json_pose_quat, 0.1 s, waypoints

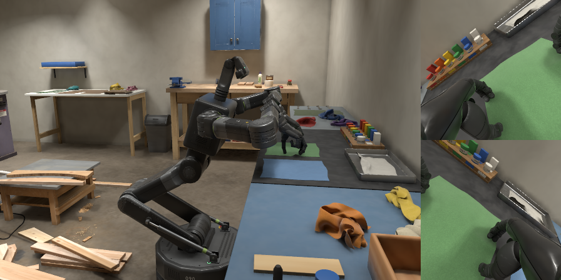R 464 -105 19, 0 6 -100, 100 3 0, 53, tips 15 13 125, 23 80 126, 6 80 125, -10 40 66, -21 39 60. L 458 103 19, 1 -6 -100, -100 -2 -1, 52, tips 15 -13 124, 24 -80 125, 6 -80 126, -10 -40 66, -21 -39 59. Base. Camera 435 -1715 459, -21 95 -24, 98 21 -2
{"right": {"position": [0.464, -0.105, 0.019], "rotation": [0.020, -0.697, -0.717, -0.022], "gripper": 0.053, "thumb": [0.015, 0.013, 0.125], "index": [0.023, 0.080, 0.126], "middle": [0.006, 0.080, 0.125], "ring": [-0.010, 0.040, 0.066], "little": [-0.021, 0.039, 0.060]}, "left": {"position": [0.458, 0.103, 0.019], "rotation": [0.018, 0.715, -0.699, 0.024], "gripper": 0.052, "thumb": [0.015, -0.013, 0.124], "index": [0.024, -0.080, 0.125], "middle": [0.006, -0.080, 0.126], "ring": [-0.010, -0.040, 0.066], "little": [-0.021, -0.039, 0.059]}, "base": [0.000, 0.000, 0.000]}

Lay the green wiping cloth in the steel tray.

{"right": {"position": [0.463, -0.105, 0.017], "rotation": [0.020, -0.700, -0.714, -0.023], "gripper": 0.052, "ring": [-0.010, 0.041, 0.065], "little": [-0.021, 0.039, 0.059]}, "left": {"position": [0.458, 0.103, 0.017], "rotation": [0.018, 0.714, -0.699, 0.024], "thumb": [0.014, -0.012, 0.124], "index": [0.025, -0.082, 0.126], "ring": [-0.010, -0.040, 0.065], "little": [-0.021, -0.039, 0.058]}}
